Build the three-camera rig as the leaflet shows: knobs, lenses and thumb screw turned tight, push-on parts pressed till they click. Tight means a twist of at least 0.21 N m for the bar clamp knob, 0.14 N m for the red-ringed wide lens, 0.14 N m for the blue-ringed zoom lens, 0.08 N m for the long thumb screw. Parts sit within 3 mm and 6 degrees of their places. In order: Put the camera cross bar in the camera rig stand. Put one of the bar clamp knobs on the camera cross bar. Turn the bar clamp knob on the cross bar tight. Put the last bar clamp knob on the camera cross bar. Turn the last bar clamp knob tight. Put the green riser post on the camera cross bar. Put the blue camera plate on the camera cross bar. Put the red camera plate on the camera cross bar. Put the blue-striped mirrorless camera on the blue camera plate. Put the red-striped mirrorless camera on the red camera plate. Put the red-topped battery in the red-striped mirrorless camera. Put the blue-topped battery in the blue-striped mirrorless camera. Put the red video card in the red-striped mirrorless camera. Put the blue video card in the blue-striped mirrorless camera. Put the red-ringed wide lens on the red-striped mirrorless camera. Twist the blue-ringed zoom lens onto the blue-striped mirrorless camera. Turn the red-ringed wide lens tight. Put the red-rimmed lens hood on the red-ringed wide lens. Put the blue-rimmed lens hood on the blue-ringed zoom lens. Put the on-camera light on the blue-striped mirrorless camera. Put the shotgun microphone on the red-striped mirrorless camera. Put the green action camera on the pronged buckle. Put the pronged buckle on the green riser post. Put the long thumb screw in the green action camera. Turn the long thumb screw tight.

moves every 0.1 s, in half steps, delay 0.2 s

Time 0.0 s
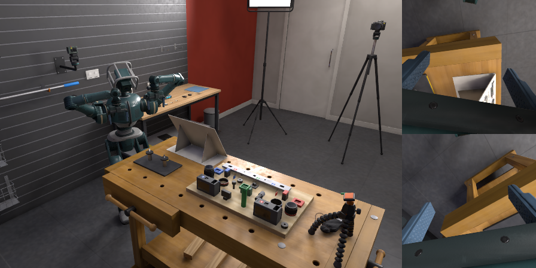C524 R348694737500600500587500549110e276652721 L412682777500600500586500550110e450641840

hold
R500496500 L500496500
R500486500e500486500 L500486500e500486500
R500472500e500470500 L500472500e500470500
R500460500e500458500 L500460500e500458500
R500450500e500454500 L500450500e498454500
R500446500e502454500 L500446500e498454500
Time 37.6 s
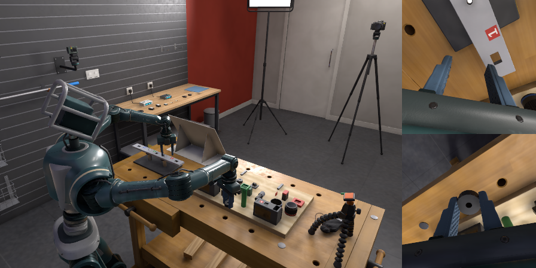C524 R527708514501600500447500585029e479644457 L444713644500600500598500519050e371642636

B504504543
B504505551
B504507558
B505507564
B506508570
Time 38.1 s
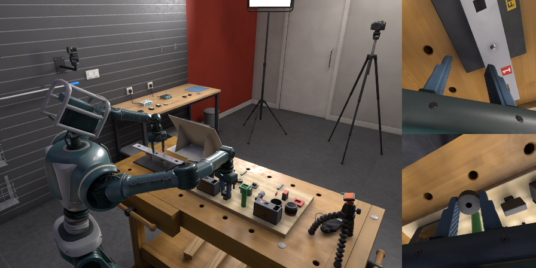C524 R526708538501600500436500577029e485644475 L426713656500600500595500532050e355642638

B506508574
B506509578
B506509581
B506509584
B506509585
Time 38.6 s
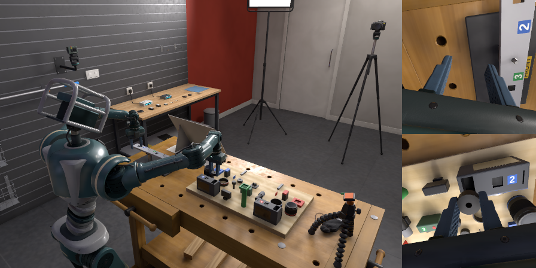C524 R513708584501600500419500558029e490644513 L387713672500600500584500555050e322642637

B507509586
B507509584
B506509584
B506509581
B506509579
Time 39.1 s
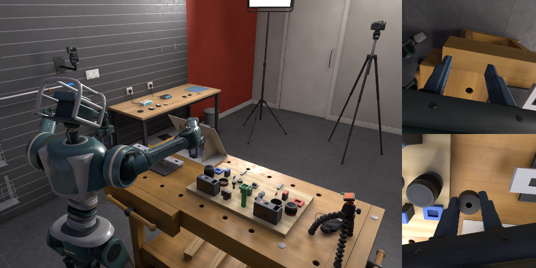C524 R483708632501600501405500531029e483644557 L336713678500600500563500578050e286642625

B506508573
B505508569
B505507564
B505506557
B504505549
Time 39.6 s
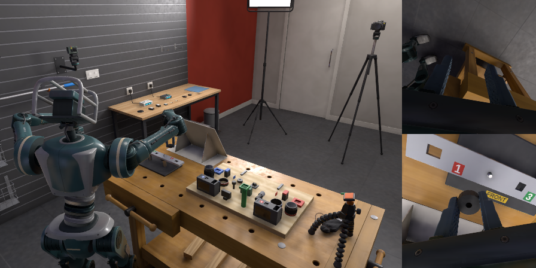C524 R442708668501600501400500501029e461644599 L287713668500600500537500593050e253642601

B503504541
B502503532
B502503524
B502502515
hold
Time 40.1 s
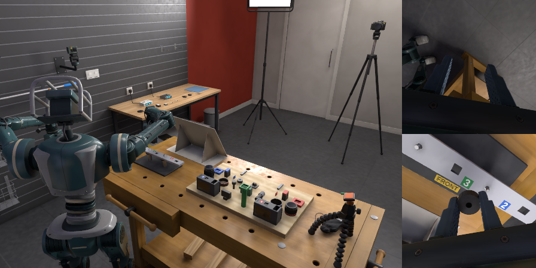C524 R418708680500600501401501486029e450644613 L265713658500600500523500597050e243642589

hold
hold
hold
hold
R494514501500496500500
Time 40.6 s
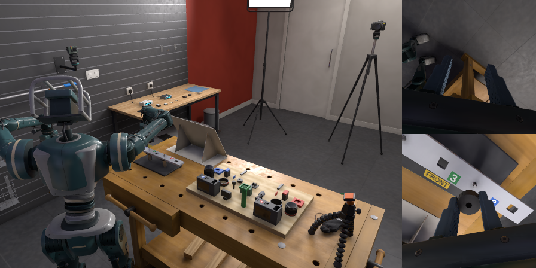C524 R414708682500600501401500484029e447644616 L262713656500600500521500598050e241642586

R488530502500494500500
R487548504500494500500
R489554504500494500500
R494540501
R498516500
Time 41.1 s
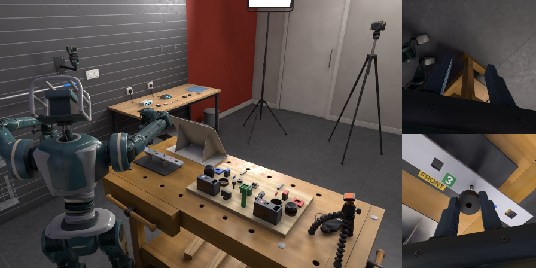C524 R412714683500600501402500481029e446646617 L262713656500600500521500598050e241642586

R500502500
hold
hold
hold
hold
R500502498502500498500
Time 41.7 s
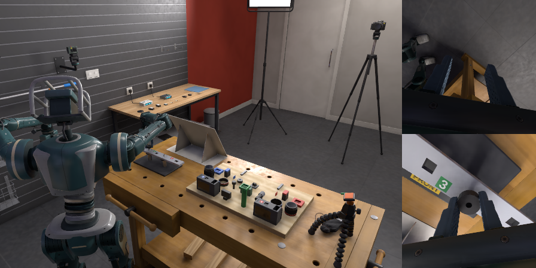C524 R411719683500600501402500479029e445649618 L262713656500600500521500598050e241642586

R500506498
R500512500500500498500
R500516500
R500514500
hold
hold
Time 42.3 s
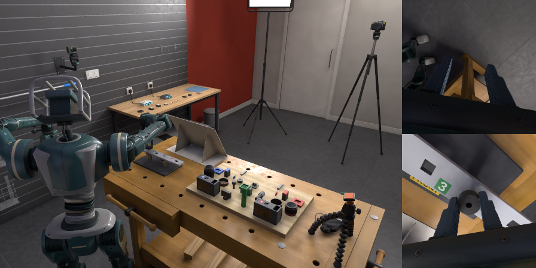C524 R411722683502600502402502479029e445650618 L262713656500600500521500598050e241642586

R500500500500536500500
R498500500500574500500
R498500500500602502500e491490505
R498500500500616502500
R500500500500620500500
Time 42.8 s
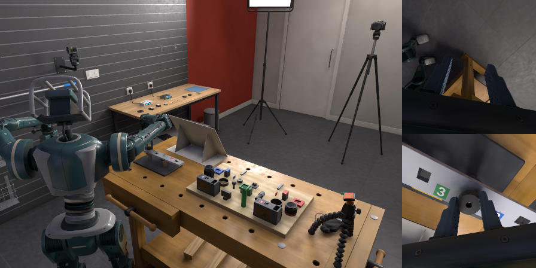C524 R411722683502600501401502513029e444649619 L262713656500600500521500598050e241642586

R500500500500624500500
R500500502500624500500
R500500502500622500500
R500500502502622500500e494488501
R500500502500622500500
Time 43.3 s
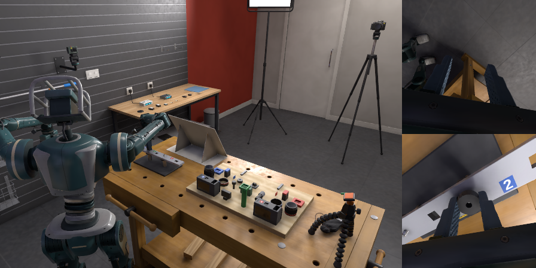C524 R411722683502600499465502594029e442648619 L262713656500600500521500598050e241642586

R500500502500622500500
R500500502500624500500
R502500502500622500500e504504499
R502500502500624500500
R502500502500624500500
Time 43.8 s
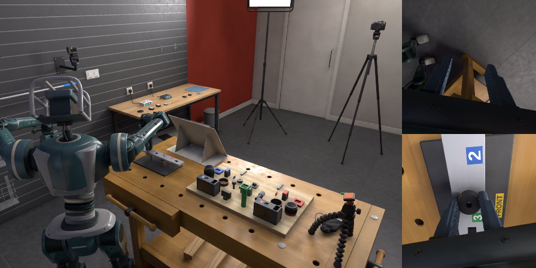C524 R411722683500600498559501581029e441646619 L262713656500600500521500598050e241642586

R502500502500624500500e507500495
R502500500500622500500
R502500500500622500500
R502500500500622500500
R502500500500624500500e507502497
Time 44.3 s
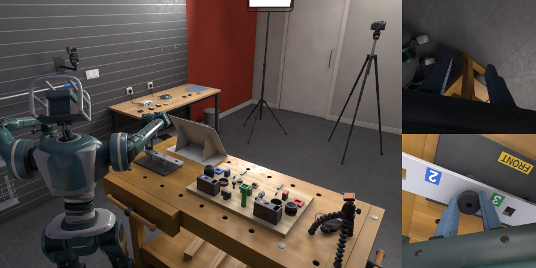C524 R411722683498600499599501484029e443646619 L262713656500600500521500598050e241642586

R502500500500624500500
R502500500500622500500
R502500500500622500500e505500497
R500500500500622500500
R500500498500620500500
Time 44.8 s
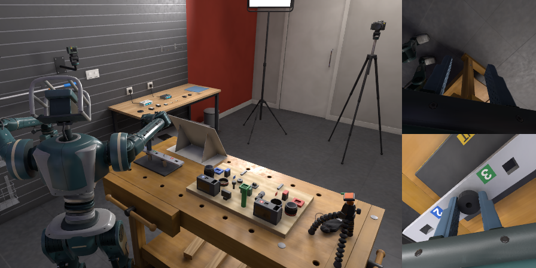C524 R411722683499600501520502402029e444645618 L261713656500600500521500598050e241642586

R500500498500602500511
R500500498500532500500
R500500500500458500500
R502500500500406500500
R502500500500386500500
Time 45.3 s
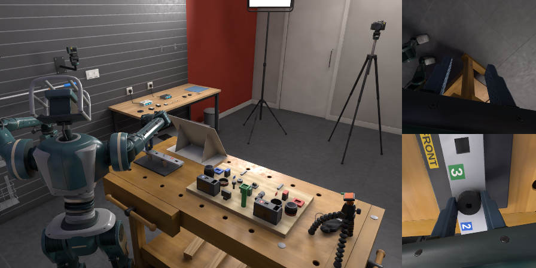C524 R411722683500600502450502414039e443645618 L262713656500600500521500598050e241642586

R500500500500378500500
R500500502500378500500
R500502502500378500500
R500500500500378500500
R500500500500378500500
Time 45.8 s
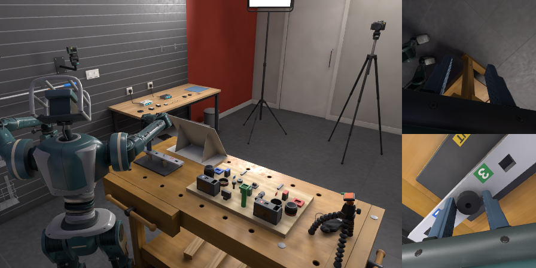C524 R411722683499600501543501410040e445648618 L262713656500600500521500598050e241642586

R500500502502378500500
R498500500500376500500e496502501
R500500500500376500500
R500498502500376500500
R498500500500378500500
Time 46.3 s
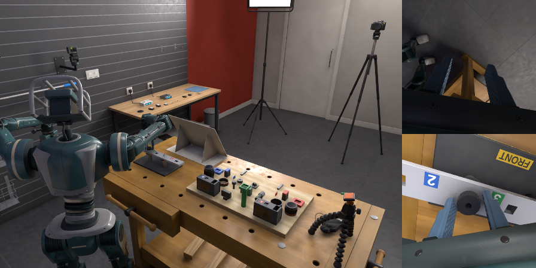C524 R411722683499600499600501497040e444651619 L262713656500600500521500598050e241642586

R498502500500380500500
R498500500500378500500
R500500500500378500500e500498498
R500500500500376500500
R500500500500376500500
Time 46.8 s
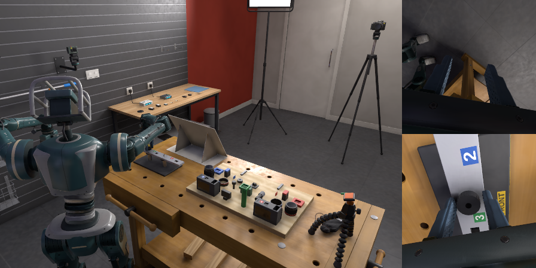C524 R411722683501600498538501592040e444652619 L262713656500600500521500598050e241642586

R498502498500380500500
R500500498500376500500
R500500500500378500500
R500500500500378500500
R500500500500378500500e505496497
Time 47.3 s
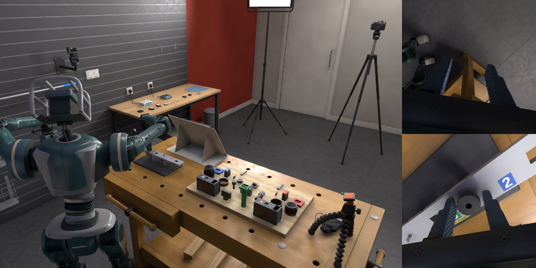C524 R411722683502600500443501582040e445653619 L262713656500600500521500598050e241642586

R500500500500378500500
R500500500500390500500
R500502498500430500500
R502500500500472500500
hold
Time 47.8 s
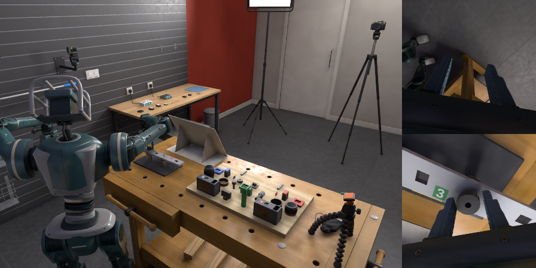C524 R411722683501600502400502490040e446654618 L262713656500600500521500598050e241642586

hold
hold
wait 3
R498500502
hold
R500500500
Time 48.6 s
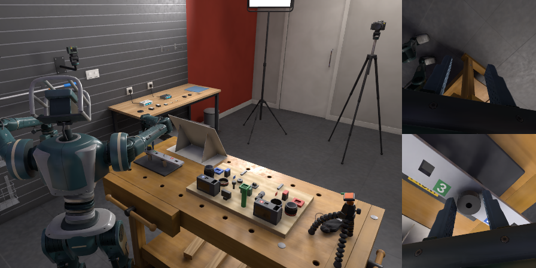C524 R411722683501600502402502478040e446654618 L262713656500600500521500598050e241642586

hold
R500500500500520500460
R500500500500556500500
R500500500500588500500
R498500500500608500500
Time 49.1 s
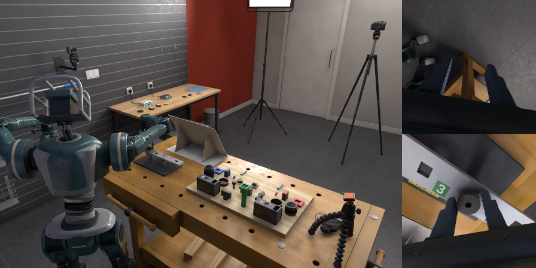C524 R411722683502600502401502489032e446654618 L262713656500600500521500598050e241642586

R498500500500618500500
R498500502500622500500e491490503
R498500502500622500500
R498500502500624500500
R498500502500622500500
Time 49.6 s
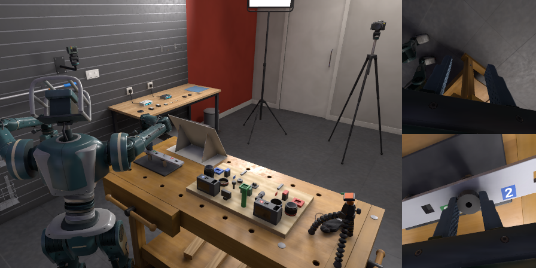C524 R411722683502600500437502577030e445653619 L262713656499600500521500598050e241642586

R498500502500624500500
R497500504502622500500
R497500504502624500500
R499500504502622502500e500490500
R499500504502622500500
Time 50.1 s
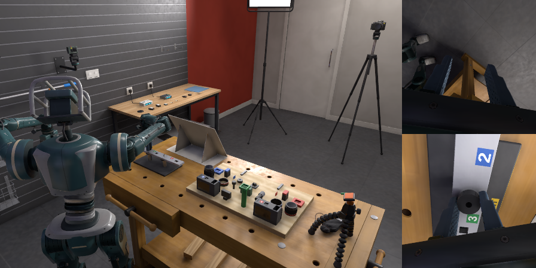C524 R411722683501600498540501592030e444653619 L262713656500600500521500598050e241642586

R499500504502624500500
R499500504502622500500
R501500504502622500500
R501500504502624500500
R501500504502624500500e500486498
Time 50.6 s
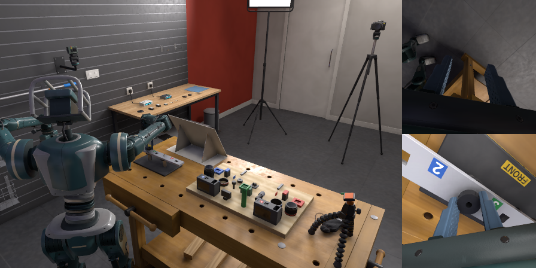C524 R411722683499600499600501495030e444651619 L262713656500600500521500598050e241642586

R502500502502624500500
R502500502502622500500
R502500502502624500500
R502500502502624500500
R502500502502622500500
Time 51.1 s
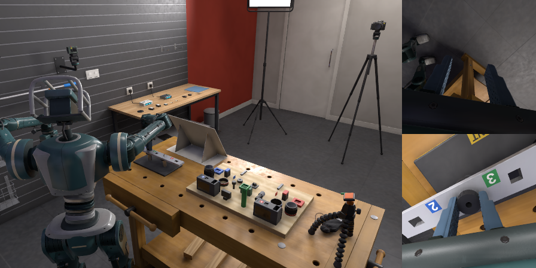C524 R411722683499600501541501409030e444648618 L261713656500600500521500598050e241642586

R502500500500622500500e494482499
R502500500500616500500
R502500500500572500510
R502500500500494500500
R500500500500428500500
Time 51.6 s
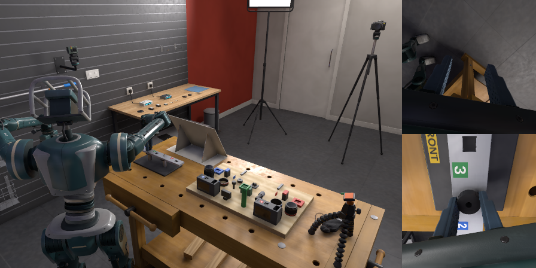C524 R411723683500600502451502413031e443645618 L261713656500600500521500598050e241642586

R500500500500394498500
R500500500502382500500
R500500500500378500500
R500500500500376500500
R500500502500378500500
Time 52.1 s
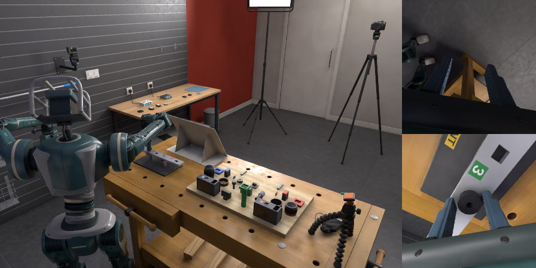C524 R411722683499600502522502403040e444647618 L262713656500600500521500598050e241642586

R500502500500378500500e497508504
R500500500500378500500
R500498502500378500500
R500500500500380500500
R498502500502378500500
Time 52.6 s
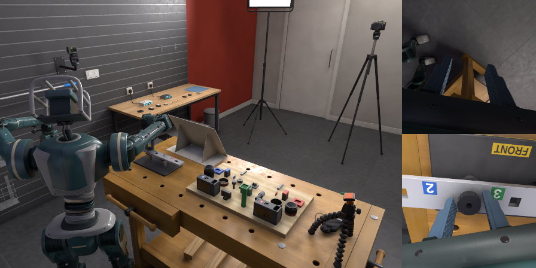C524 R411722683498600499597501476040e444650619 L262713656500600500521500598050e241642586

R500500500502376500500e497502504
R500500500500376500500
R498500502500376500500
R498500500500378500500
R500500500500380500500
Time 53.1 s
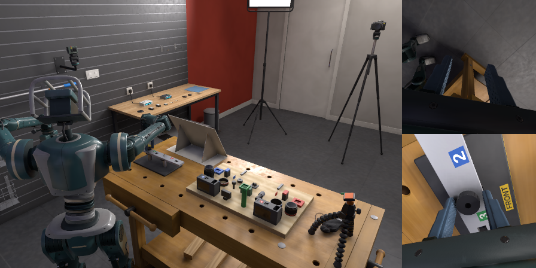C524 R411722683500600498565501576040e444652619 L262713656500600500521500598050e241642586

R500500500500380500500
R500500500500378500500e503498496
R498500500500376500500
R500500500500376500500
R500500498500378500500
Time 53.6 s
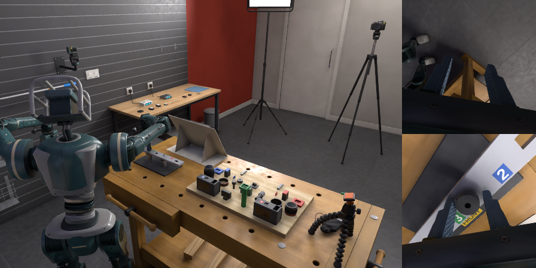C524 R411722683502600499463501593040e444653619 L262713656500600500521500598050e241642586

R500500498500376500500
R500500498500380500500
R500500500500382500500e505500497
R502500500500408498500
R500500500500452500500
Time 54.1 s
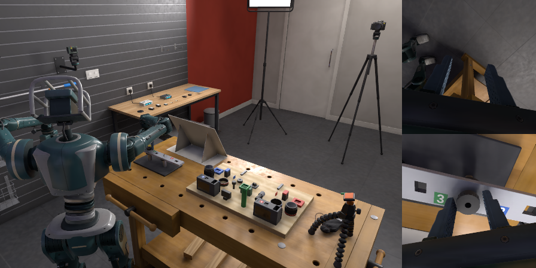C524 R411722683502600501400502510040e445654618 L262713656500600500521500598050e241642586

R500500500500486500500
hold
hold
R500500500500538500460
R500500500500576500500
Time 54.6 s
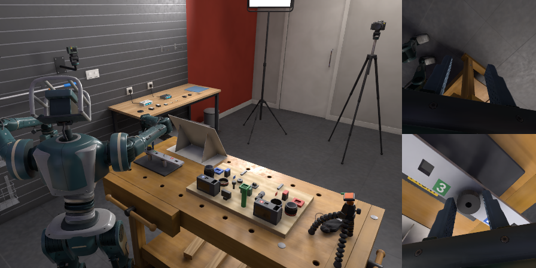C524 R411722683502600502402502478040e446654618 L262713656500600500521500598050e241642586

R500500500500602500500
R498500500500616500500
R498500500500620500500e493494503
R498500502500622500500
R498500502500624500500
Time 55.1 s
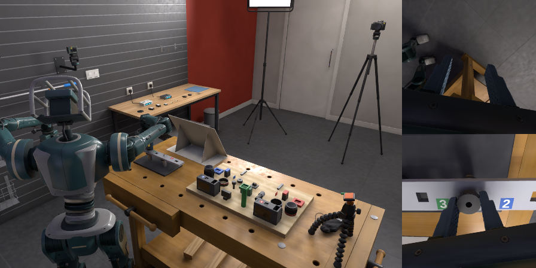C524 R411722683503600501415502553031e445654618 L262713656500600500521500598050e241642586

R498500502500624500500
R498500502502620500500e495492503
R497500504502624500500
R497500504500622500500
R499500504502624500500
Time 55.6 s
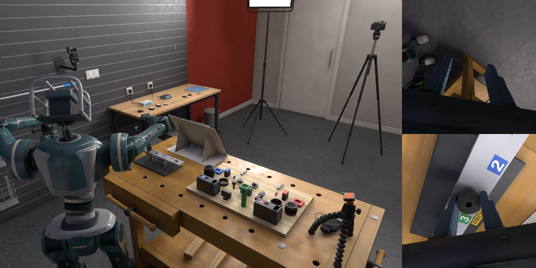C524 R411723683502600498519501598031e444653619 L262713656500600500521500598050e241642586

R499500504502622500500
R499500504502622500500e500490500
R499500504502622500500
R499500504502622500500
R501500504502624500500
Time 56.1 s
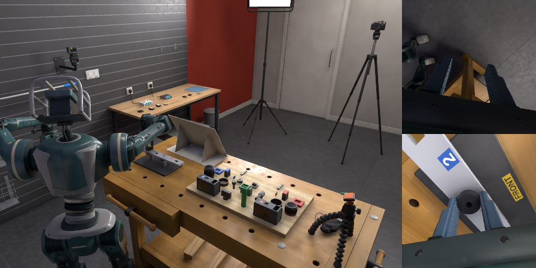C524 R411723683500600498592501538031e444652619 L262713656500600500521500598050e241642586

R501500504502622500500
R501500504502622500500e500486498
R502500502500622500500
R502500502500624500500
R502500502500622500500
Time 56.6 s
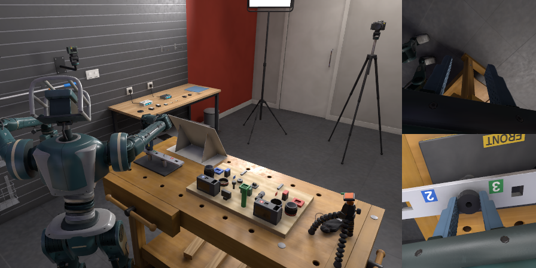C524 R411723683498600500576501435031e444650618 L262713656500600500521500598050e241642586

R502500502500622500500
R502500500500624500500
R502500500500618500500
R502500500500600500510
R502500500500532500509e496492501
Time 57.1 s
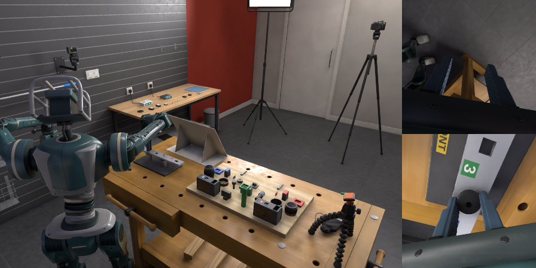C524 R411723683499600502476502403031e444647618 L262713656500600500521500598050e241642586

R502500500500458500500
R500500500500406500500
R500500500500386500500
R500500500500380500500
R500500500500378500500
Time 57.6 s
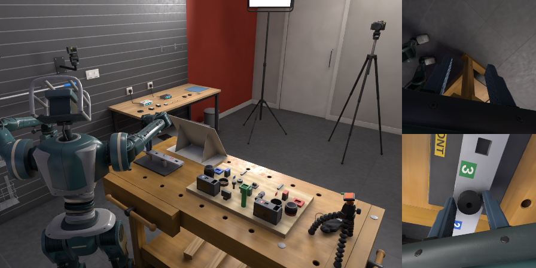C524 R411723683499600502490502401040e444647618 L262713656500600500521500598050e241642586

R500500502500378500500
R500502500500376500500
R500500500502378500500e500506502
R500500500502376500500
R500500502500378500500
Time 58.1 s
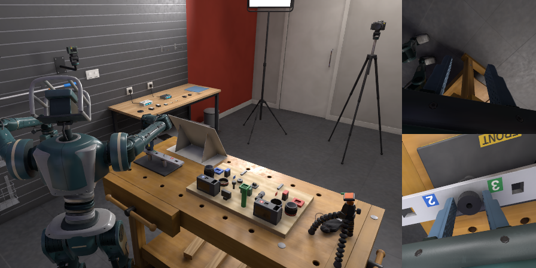C524 R411723683498600500584501446040e445650618 L262713656500600500521500598050e241642586

R500502502500378498500
R498500502500378500500e493500503
R498500500500378500500
R498498500500376500500
R500500498500378500500
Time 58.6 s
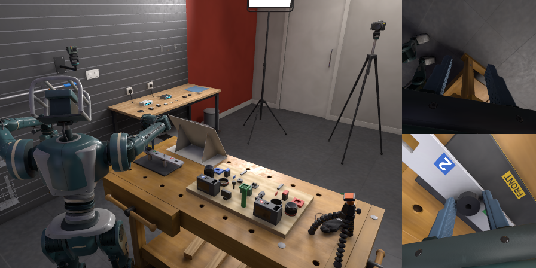C524 R411723683499600498587501550040e444652619 L262713656500600500521500598050e241642586

R500500500500376500500
R500502500500376500500
R500500500500378500500
R500500500500378500500e502500498
R500500500500378500500
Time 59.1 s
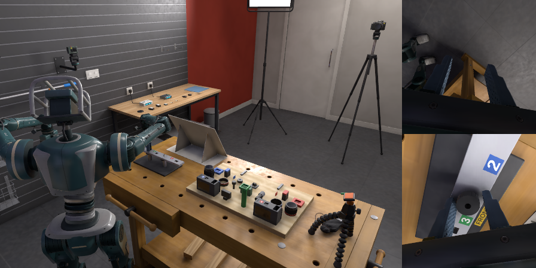C524 R411723683502600499495501600040e444653619 L262713656500600500521500598050e241642586

R498500498500378500500
R500500498500378500500
R500500498500376500500
R500500500500380500500e505498497
R500500500500390498500
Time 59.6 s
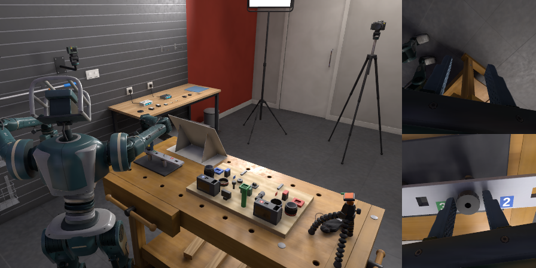C524 R411723683502600501405501530040e445655618 L262713656500600500521500598050e241642586

R500500500500432498500
R500500500500472500500
hold
hold
R500500500500538500460
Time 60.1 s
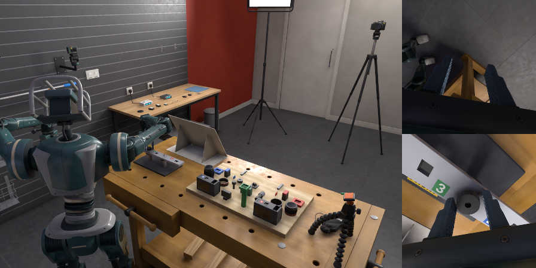C524 R411723683502600502403502478040e446654618 L262713656500600500521500598050e241642586

R500500500500576500500
R500500500500604500500
R498500500500616500500
R498500500500622500500
R498500502500622500500e491490503
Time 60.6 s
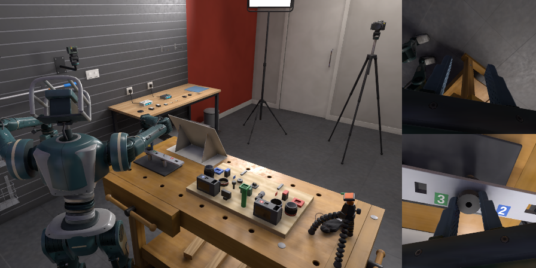C524 R411723683502600501406502533029e446654618 L262713656500600500521500598050e241642586

R498500502500624500500
R498500502500624500500
R498500502500622500500
R497500504500622500500
R497500504500622500500
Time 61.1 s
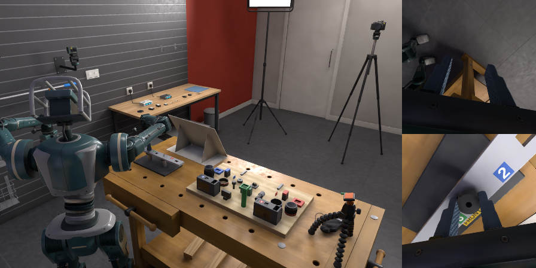C524 R411723683502600499487501599029e444653619 L262713656500600500521500598050e241642586

R499500504502624500500
R499500504502622500500e500492500
R499500504502622500500
R499500504502624500500
R499500504502624500500
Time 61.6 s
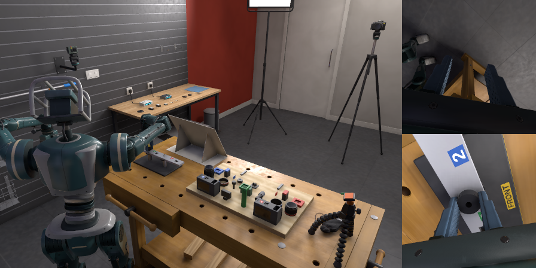C524 R411723683500600498582501558029e444652619 L262713656500600500521500598050e241642586

R501500504502622500500e502490498
R501500504502622500500
R501500504502622500500
R502500502502624500500
R502500502500624500500e498486500
